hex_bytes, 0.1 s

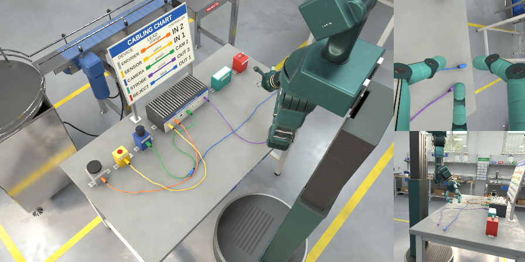R 352 1161 1124, 16 65 75, 91 -39 14, 43, tips 0 -30 153, 26 15 152, -25 15 153. Base. Camera 1311, 0 82 58, 100 0 0

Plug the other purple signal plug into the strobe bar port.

7B47D4849800800800B53800800800800800800800800800800800800
